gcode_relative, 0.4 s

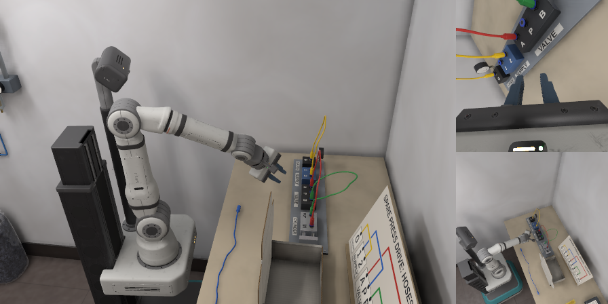R 500 122 93, 54 37 -76, -53 -55 -64, 27. Base. Camera 437 -1088 965, -8 84 -54, 100 7 -5

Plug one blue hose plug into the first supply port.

G91 G1 X-47.7 Y-46.5 Z-3.1 A16.5 B16.8 C-7.0 S27.5
